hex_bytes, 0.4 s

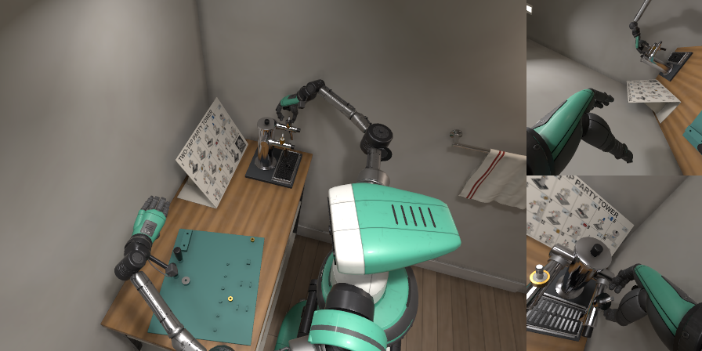R 122 1053 1222, 0 100 0, -90 0 43, 35, tips 13 20 125, 23 69 125, 6 70 125, -10 40 66, -22 39 59. L -307 923 595, -25 76 60, -39 49 -78, 96, tips 15 12 123, 21 -106 124, 4 -106 125, -13 -107 122, -28 -104 102. Base. Camera 2084, 1 76 65, 100 -2 0

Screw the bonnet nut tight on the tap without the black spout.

9207497FD800800800AAF82381A7F0808819804800800800800800800800800800800800800800800800000800800800800800800800800800800800800800800800800800801
